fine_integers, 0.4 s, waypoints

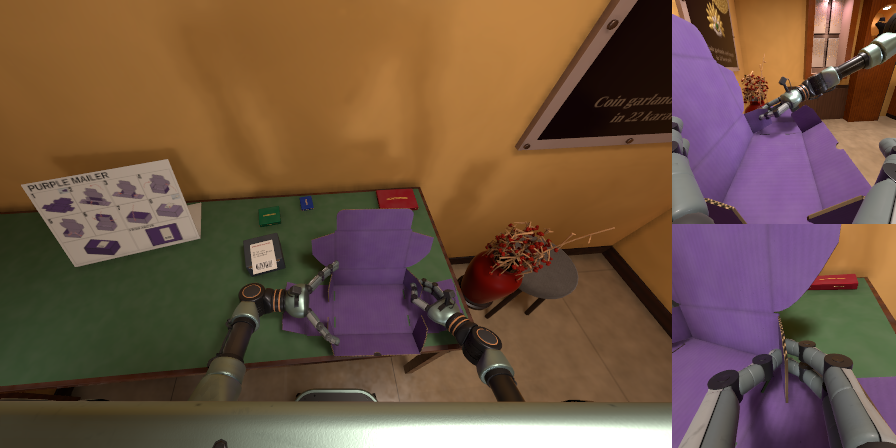R 457 -254 56, 83 43 -36, 43 -90 -9, 0, tips 0 -8 144, 12 5 146, -12 5 146. L 379 -13 137, 2 -100 -4, -100 -2 -7, 126, tips 0 102 126, 12 -103 128, -12 -102 129. Base. Head 0 53. Camera 125 -1 817, 60 0 -80, 0 -100 0
45698,-25352,5573,-23127,-4451,-15515,0,0,-815,14392,1152,538,14616,-1152,522,14586,37924,-1347,13692,12133,-12821,12590,12610,0,10191,12558,1151,-10269,12846,-1152,-10212,12881,0,0,0,13,9236

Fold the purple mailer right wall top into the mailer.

45717,-25338,5557,-23102,-4455,-15519,0,0,1802,12784,1152,-2141,12836,-1151,-1362,13601,37687,-1114,9656,12235,-12799,12770,12610,0,10210,12540,1151,-10225,12922,-1151,-10195,12960,-1,-6,0,13,9236
